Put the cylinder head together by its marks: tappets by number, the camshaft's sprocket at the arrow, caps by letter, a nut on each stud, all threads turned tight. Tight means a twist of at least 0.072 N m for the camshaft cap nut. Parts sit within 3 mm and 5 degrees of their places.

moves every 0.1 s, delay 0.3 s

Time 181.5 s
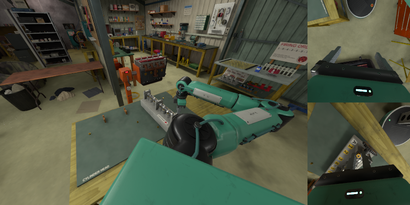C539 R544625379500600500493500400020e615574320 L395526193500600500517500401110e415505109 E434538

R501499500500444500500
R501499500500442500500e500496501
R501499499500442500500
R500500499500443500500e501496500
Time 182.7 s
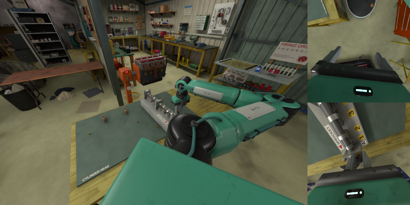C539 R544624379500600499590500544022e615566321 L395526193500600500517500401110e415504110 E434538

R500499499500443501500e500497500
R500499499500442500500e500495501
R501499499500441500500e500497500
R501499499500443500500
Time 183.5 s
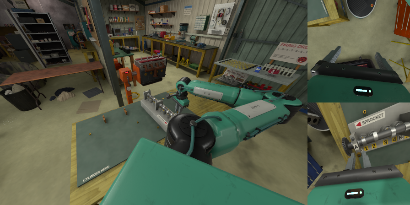C539 R544626379500600500447501585022e615564321 L395527193500600500517500401110e415505109 E434538

R501500499500443500500e500499500
R501499499500445500500
R501499499500455500500e501499500
R500499499500468500478
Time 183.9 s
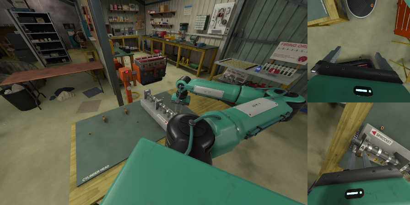C539 R543624379500600500402500518022e615561322 L395526193500600500517500401110e416505110 E434538

R500500499500482500500
hold
hold
hold
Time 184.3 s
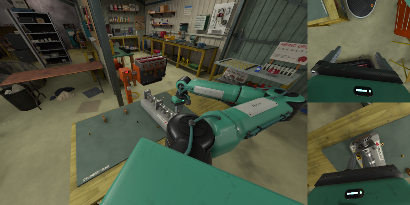C539 R544625379500600500407500464019e615560322 L395526193500600500517500401110e415505109 E434538

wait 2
R500500499500515500500
R500500499500532500500e501503500
R500500499500546500500
R500500499500553500500e500505500
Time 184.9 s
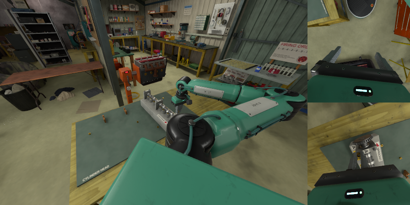C539 R543625379500600500409500459011e615560322 L395526193500600500517500401110e415505109 E434538

R501500499500558500500e501506498
R501500499500558500500
R501500499500557500500e500503500
R501500499500558500500e500506500
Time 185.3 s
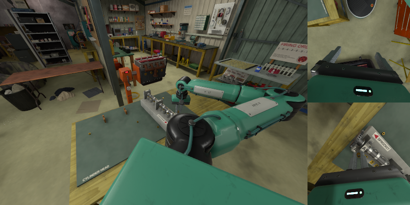C539 R543625379500600500401500517011e615560322 L395526193500600500517500401110e415505109 E434538

R501500499500558500500e500508499
R501500499500559500500
R501500499500558500500e500503500
R501500499500558500500e500506500
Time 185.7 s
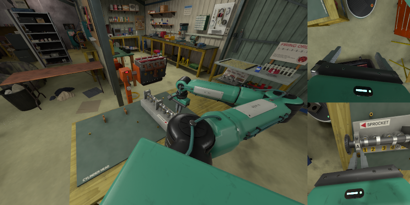C539 R543624380500600499445501584011e615562322 L395526193500600500517500401110e415505110 E434538

R501500498500558500500e501509497
R501500498500558500500
R501500498500558500500e500505499
R501500498500558500500
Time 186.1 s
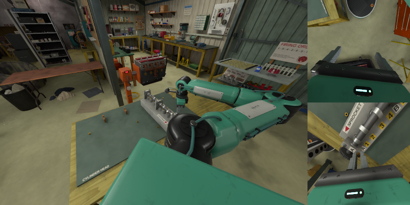C539 R543624380500600499526501597011e615564322 L395526193500600500517500401110e416504110 E434538

R501500498500557500500e500506499
R501500498500557500500e500506499
R501500498500559500500e500510498
R501500498500558500500
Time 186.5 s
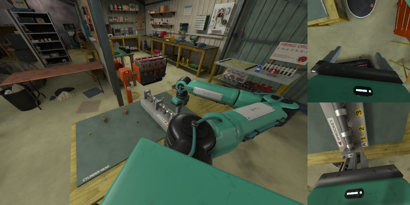C539 R543625380500600500589500546011e615567321 L395527193500600500517500401110e415505109 E434538

R501500498500557500500e500505499
R500500498500557500500e500509499
R500500498500558500500
R500500498500557500500e499507500
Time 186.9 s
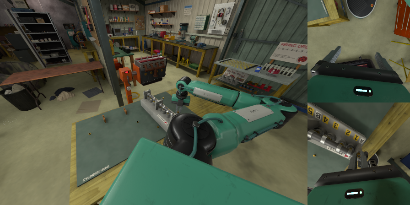C539 R543625380500600500594500465011e615570321 L395527193500600500517500401110e415505109 E434538

R500500498500550500500
R500500498500543500500e499507500
R500500498500530500500
R500499498500518500511
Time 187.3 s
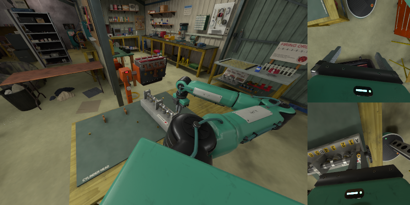C539 R543625380500600500547500412011e615572321 L395526193500600500517500401110e415505109 E434538

R500499498500506500500
R500499499500494500500
R501499499500473501500e499499500
R501499500500454501500e500496500
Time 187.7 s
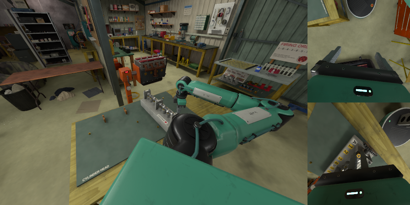C539 R543625379500600500493500400020e615573321 L395526193500600500517500401110e415505109 E434538

R501500499500445500500e501494500
R501499499500443500500e500495501
R501499499500442500500
R501499500500442500500e501494500
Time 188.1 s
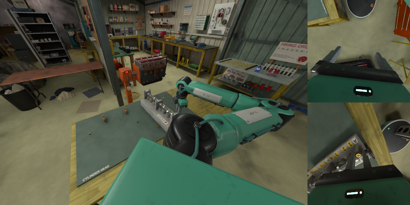C539 R543625379500600499527499404022e615572321 L395526193500600500517500401110e415505109 E434538

R500499499500442500500
R500499499500442501500e501496499
R501500499500442501500
R501500499500442501500e501496499
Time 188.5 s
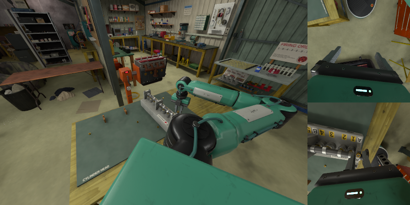C539 R544625379501600499589499454022e615570321 L395527193500600500517500401110e415505109 E434538

R501499499501442500500e500496500
R500499499501442500500
R500499499500442500500e500495501
R501499499500442500500
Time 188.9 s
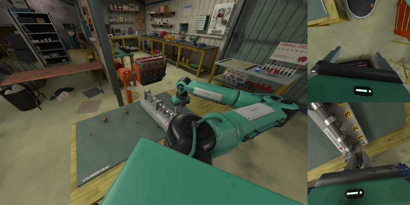C539 R544626379500600499594500535022e615567321 L395527193500600500517500401110e415505109 E434538

R501499500500443500500e500498500
R501499499500443500500
R500500499500443501500e500497500
R501500499500442500500e500498500
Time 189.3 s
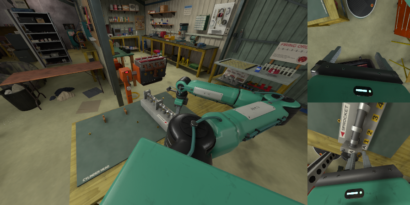C539 R543625379500600500537500593022e615565321 L395527193500600500517500401110e415505109 E434538

R501499499500442500500
R501498499500442500500e500493501
R501500499500442500500e499497501
R500499499500442500500e500498501
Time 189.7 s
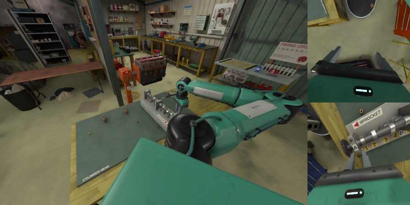C539 R544625379500600500457500590022e616564321 L395527193500600500517500401110e415505109 E434538

R500499499500443500500e500496501
R500500499500444500500e500497501
R501499499500455500500
R501499499500468500478
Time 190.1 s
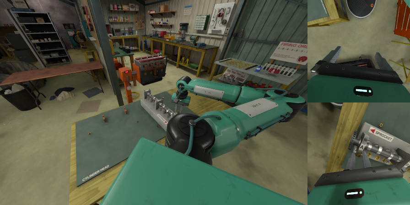C539 R544625379500600500404500528022e615561321 L395526193500600500517500401110e415504110 E434538

R501499499500483500500e500500500
R500500499500493500500
hold
hold
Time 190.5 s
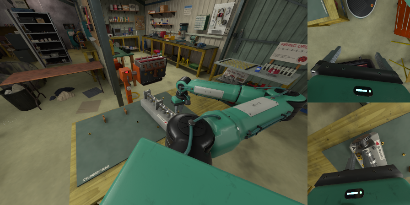C539 R544625379500600500407500464019e615559322 L395526193500600500517500401110e415505109 E434538

hold
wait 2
R500500499500516500500
R500500499500533500500e500503501
R500500499500546500500
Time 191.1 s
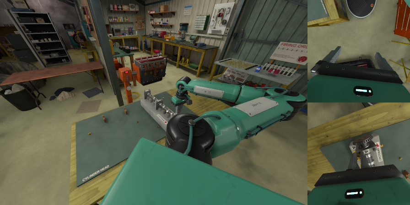C539 R543625379500600500409500459011e615560322 L395526193500600500517500401110e415505110 E434538

R500500499500553500500e500505499
R501500499500557500500e500505500
R501500499500558500500e500507499
R501500499500557500500
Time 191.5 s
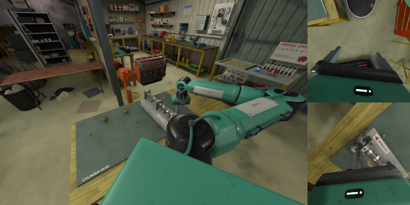C539 R543625379500600500400500497011e615560322 L395526193500600500517500401110e415505109 E434538

R501500499500557500500e500503500
R501500499500558500500e500507499
R501500499500558500500
R501500499500558500500e500502500
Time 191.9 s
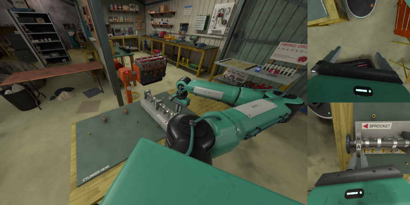C539 R543625379500600499438501578011e615562322 L395526193500600500517500401110e415505109 E434538

R501500499500558500500e500508499
R501500498500557500500
R501500498500558500500e500504499
R501500498500557500500e500507499
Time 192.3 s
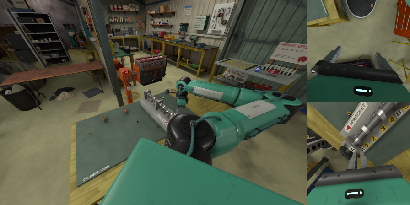C539 R543624380500600499516501599011e615563322 L395526193500600500517500401110e415504109 E434538

R501500498500557500500
R501499498500558500500e500505499
R501499498500558500500e500508499
R501499498500558500500e500507499
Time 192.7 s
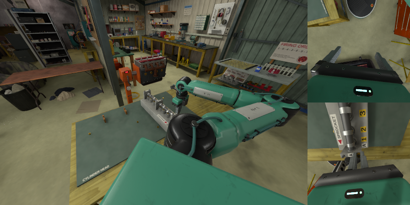C539 R543625380500600500577500563011e615567321 L395527193500600500517500401110e415505109 E434538

R501499498500558500500e499506500
R501499498499558500500e499508500
R500499498499558500500
R500499498500558500500e499507500
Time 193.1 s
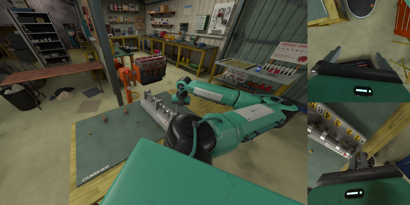C539 R543625380500600500597500475011e615569321 L395526193500600500517500401110e415505109 E434538

R500499498500556500500
R500499498500550500500e499507500
R500499498500543500500
R500499498500530500500e499506500
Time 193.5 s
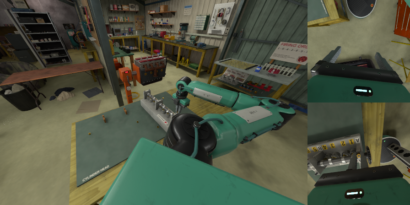C539 R544625380500600500547500412011e615572321 L395526193500600500517500401110e415505109 E434538

R500499498500518500511
R500499498500506500500
R500499499500494500500
R500499500500473500500e500498501
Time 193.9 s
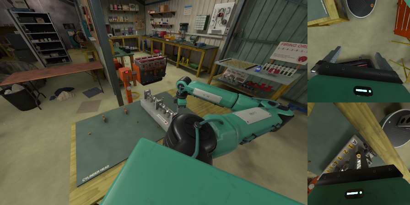C539 R544625379500600500495500400012e615574320 L395526193500600500517500401110e415505109 E434538

R500499500500454500500
R501499499500445500500e501493500
R501499499500443501500e501494499
R501499499500442501500e501495499
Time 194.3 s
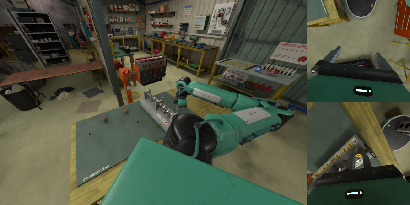C539 R543625380500600500517499401022e615574321 L395526193500600500517500401110e415505109 E434538

R501499499500442500500e501494500
R501499499500442500500
R500499500500442500500e500492502
R500500499500442500500e500497501
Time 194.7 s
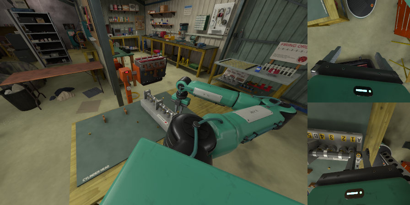C539 R544625379500600499584500445022e615571321 L395526193500600500517500401110e415505109 E434538

R501500499500442501500
R501499499500442501500e501493499
R501499499500443500500e500494501
R501499499501442500500e500495500
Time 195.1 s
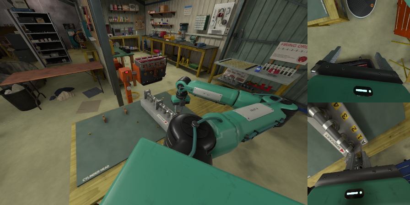C539 R543625379500600499597500525022e615568321 L395526193500600500517500401110e415505109 E434538

R501499499500442500500e500497500
R500499499500443500500
R500499499500443501500e500495500
R501500499500442501500e500498499
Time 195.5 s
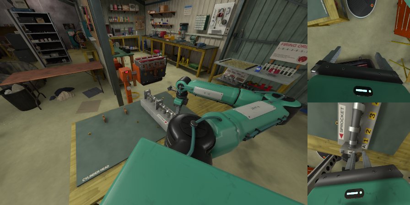C539 R544625379500600500546500589022e615565321 L395526193500600500517500401110e415504109 E434538

R501499499500442500500
R501499499500442500500e500494501
R500500499500442500500e500496501
R500499500500443500500e500498501
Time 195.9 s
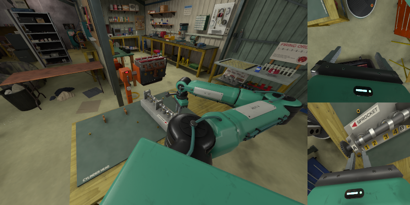C539 R544626379500600500466500594022e616565321 L395527193500600500517500401110e415505109 E434538

R500498500500443500500e500496501
R501499499500442500500e500497500
R501499499500444500500
R501500499500455500500e501498500
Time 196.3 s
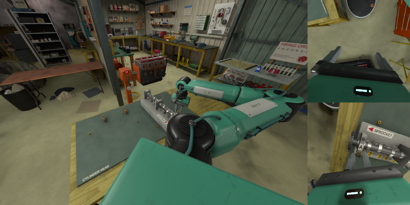C539 R543625379500600500412500548022e615561322 L395526193500600500517500401110e415505110 E434538

R500500499500467500478
R500500499500482500500
hold
hold
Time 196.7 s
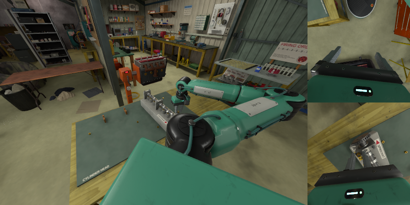C539 R544625380500600500405500468022e615560322 L395526193500600500517500401110e415505109 E434538

hold
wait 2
R500500499500515500500
R500500499500532500500e501504500
R500500499500546500500
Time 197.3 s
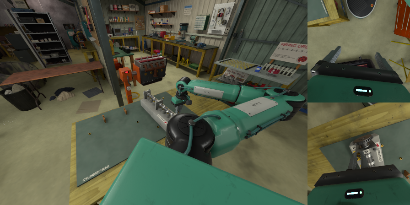C539 R543626379500600500409500459011e615560322 L395527193500600500517500401110e415505109 E434538

R501500499500553500500e499505499
R501500499500556500500e501507498
R501500499500558500500
R501499499500558500500e500503500
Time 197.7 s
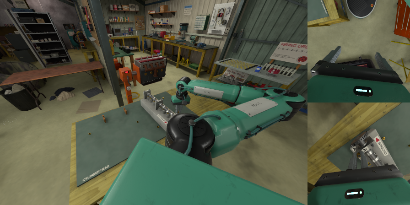C539 R543625380500600500400500497011e615560322 L395526193500600500517500401110e415505109 E434538

R501499499500557500500e500507499
R501499499500558500500
R501499499500558500500e500502500
R501499499500558500500e500505500
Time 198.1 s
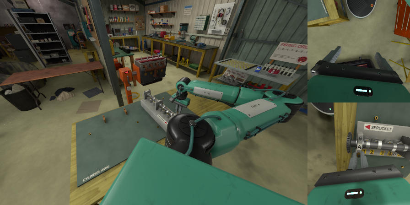C539 R543626379500600499423501563011e615563322 L395527193500600500517500401110e415505109 E434538

R501499499500558500500e500507499
R501499499500558500500e500505499
R501499498500557500500e500504499
R501499498500558500500e500508498
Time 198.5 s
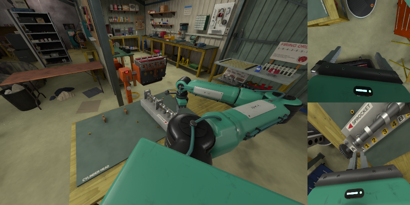C539 R543625380500600499505501600011e615563322 L395526193500600500517500401110e416504110 E434538

R501499498500558499500
R501499498500558499500e500504500
R501499499500488500500e501502499 L501500498
hold
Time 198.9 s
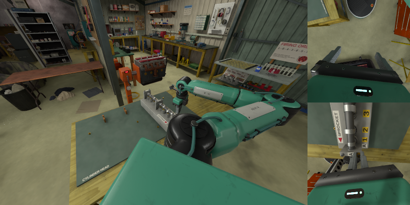C539 R543625380500600499577501563011e615567321 L395526193500600500517500401110e415505109 E434538

L501498499
hold
hold
R500499499500506500500
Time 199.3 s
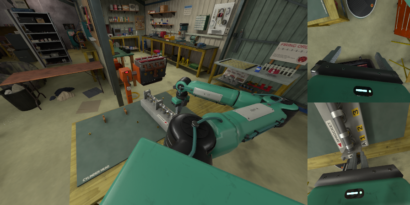C539 R544626380500600499586500552012e615568321 L395527193500600500517500401110e415505109 E434538

R500499499500512500500
R500499499500512500500
R501499499500508500500
R501499499501505500500
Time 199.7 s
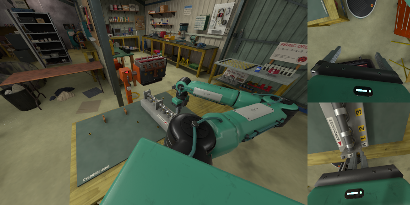C539 R544626380500600499585500553012e615568321 L395527193500600500517500401110e415505109 E434538

hold
hold
R500499499500501500510
hold
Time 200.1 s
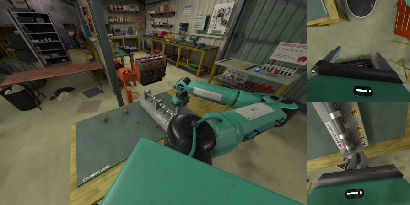C539 R544626380500600499590500543012e615567321 L395527193500600500517500401110e415505109 E434538

hold
R501499499500500500500
R501498499
R501493499
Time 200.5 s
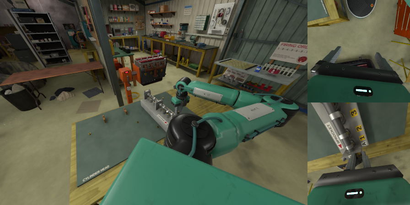C539 R543626380500600500591500542022e615568321 L395527193500600500517500401110e415505109 E434538

R500488499500499500500
R497484499500493500500e499500503
R493482499500487500500e498501506
R490486498500483501500
R488491498500482500500
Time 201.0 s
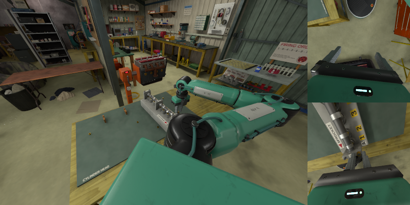C539 R543624379500600499591500542022e615567321 L395527193500600500517500401110e415505109 E434538

R486495498500481500500
R485497498500481500505e496499512
R485499498500481500500e494503513
R485501498500481500500
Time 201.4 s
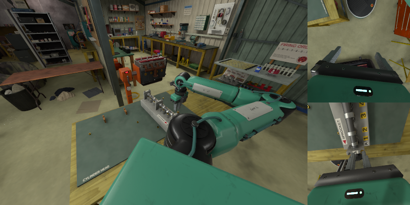C539 R539618379500600499579501561022e614566324 L395527193500600500517500401110e415505109 E434538

R484502498500481501500
R485504497500482501500
R484505497501481500500
R484507498501481500500e491501515
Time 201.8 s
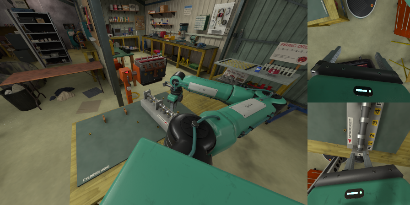C539 R533618379500600499559501581027e612567330 L395527193500600500517500401110e415505109 E434538

R485509498500481500500e492502514
R486510498500481500500e491501514
R486511498500482500500e491499514
R486512498500482501500e491499513
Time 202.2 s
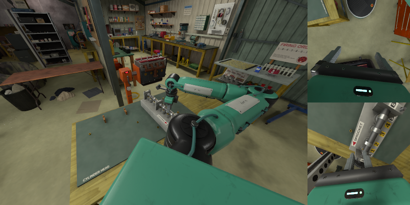C539 R526621378500600500535500594027e609565336 L395527193500600500517500401110e415505109 E434538

R487512498500481501500e493499511
R488514498501481500500e492498512
R489515498501481500500e491499512
R490516498500481500500
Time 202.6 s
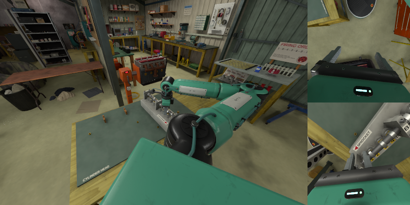C539 R520625378500600499509501600027e605565341 L395527193500600500517500401110e416505109 E434538

R491516498500481500500
R491517498500482500500
R492518499500482501500
R493519499500481501500e491499510
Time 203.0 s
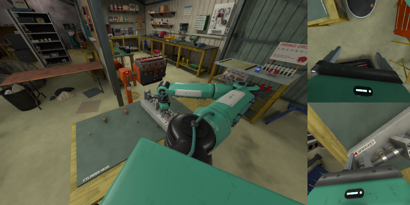C539 R515632377500600500481500598027e602565346 L395527193500600500517500401110e416505109 E434538

R495519499501481500500e492501509
R495520498501481500500e492502509
R496520498500482500500
R497522499500482500500
